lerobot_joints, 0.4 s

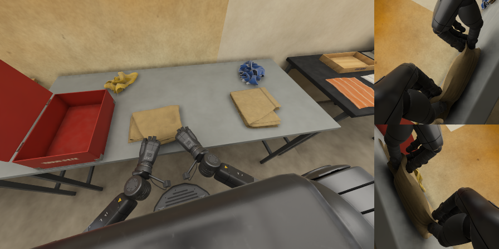R joints -8 28 -42 121 -50 -32 39, 384 -66 39, 75 1 -66, 55 56 62, 0, tips 18 41 123, 22 56 127, 3 48 126, -13 48 121, -28 50 109. L joints -7 29 -47 122 -57 -37 49, 372 64 38, 75 0 -66, -57 51 -64, 1, tips 17 -35 124, 22 -53 127, 4 -50 126, -13 -48 122, -27 -49 109. Torso joints 317. Base. Head -14 54. Camera 70 -18 596, 54 -14 -83, -25 -97 1
{"right_j1.pos": -7.7, "right_j2.pos": 27.6, "right_j3.pos": -42.2, "right_j4.pos": 121.4, "right_j5.pos": -49.8, "right_j6.pos": -31.9, "right_j7.pos": 39.4, "right_grip.pos": 0, "right_thumb_x.pos": 18.0, "right_thumb_y.pos": 40.9, "right_thumb_z.pos": 122.9, "right_index_x.pos": 21.9, "right_index_y.pos": 55.9, "right_index_z.pos": 127.2, "right_middle_x.pos": 3.2, "right_middle_y.pos": 48.4, "right_middle_z.pos": 125.9, "right_ring_x.pos": -12.9, "right_ring_y.pos": 48.1, "right_ring_z.pos": 121.4, "right_little_x.pos": -27.8, "right_little_y.pos": 50.0, "right_little_z.pos": 109.4, "left_j1.pos": -7.0, "left_j2.pos": 29.2, "left_j3.pos": -46.6, "left_j4.pos": 121.7, "left_j5.pos": -57.2, "left_j6.pos": -36.8, "left_j7.pos": 48.8, "left_grip.pos": 1, "left_thumb_x.pos": 16.6, "left_thumb_y.pos": -35.3, "left_thumb_z.pos": 124.0, "left_index_x.pos": 22.2, "left_index_y.pos": -53.4, "left_index_z.pos": 126.6, "left_middle_x.pos": 3.5, "left_middle_y.pos": -49.8, "left_middle_z.pos": 126.3, "left_ring_x.pos": -12.5, "left_ring_y.pos": -48.3, "left_ring_z.pos": 121.9, "left_little_x.pos": -27.4, "left_little_y.pos": -49.5, "left_little_z.pos": 109.4, "t1.pos": 316.6, "forward.pos": 0.0, "left.pos": 0.0, "turn_left.pos": 0.0, "pan.pos": -14.3, "tilt.pos": 54.4}

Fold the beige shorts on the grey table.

{"right_j1.pos": -5.4, "right_j2.pos": 30.1, "right_j3.pos": -44.8, "right_j4.pos": 124.8, "right_j5.pos": -40.2, "right_j6.pos": -38.4, "right_j7.pos": 34.8, "right_grip.pos": 32, "right_thumb_x.pos": 14.1, "right_thumb_y.pos": 22.2, "right_thumb_z.pos": 124.3, "right_index_x.pos": 20.9, "right_index_y.pos": 69.6, "right_index_z.pos": 123.9, "right_middle_x.pos": 4.6, "right_middle_y.pos": 70.7, "right_middle_z.pos": 124.6, "right_ring_x.pos": -12.1, "right_ring_y.pos": 64.8, "right_ring_z.pos": 121.6, "right_little_x.pos": -27.8, "right_little_y.pos": 67.7, "right_little_z.pos": 109.1, "left_j1.pos": -5.5, "left_j2.pos": 30.8, "left_j3.pos": -48.3, "left_j4.pos": 125.3, "left_j5.pos": -47.2, "left_j6.pos": -41.9, "left_j7.pos": 42.8, "left_grip.pos": 31, "left_thumb_x.pos": 14.4, "left_thumb_y.pos": -23.8, "left_thumb_z.pos": 124.5, "left_index_x.pos": 20.7, "left_index_y.pos": -70.7, "left_index_z.pos": 124.6, "left_middle_x.pos": 4.6, "left_middle_y.pos": -70.8, "left_middle_z.pos": 125.3, "left_ring_x.pos": -12.5, "left_ring_y.pos": -66.3, "left_ring_z.pos": 121.8, "left_little_x.pos": -27.8, "left_little_y.pos": -66.5, "left_little_z.pos": 109.1, "t1.pos": 316.6, "forward.pos": 0.1, "left.pos": 0.0, "turn_left.pos": 0.0, "pan.pos": -14.3, "tilt.pos": 54.4}
